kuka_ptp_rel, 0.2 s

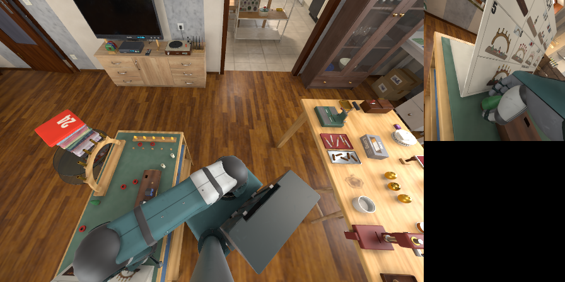R joints -85 67 109 -33 0, 85 500 797, 0 0 -100, 8 100 0, 34, tips 15 23 124, 24 71 125, 6 71 125. Torso joints 777. Base. Camera -9 131 1711, 38 -31 -87, -63 -77 0

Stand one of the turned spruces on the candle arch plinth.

GRIP(27.4)
SET_thumb({thumb_x 0.0, thumb_y 4.2, thumb_z -0.1})
SET_index({index_x 0.0, index_y -4.0, index_z 0.0})
SET_middle({middle_x 0.0, middle_y -4.3, middle_z -0.5})
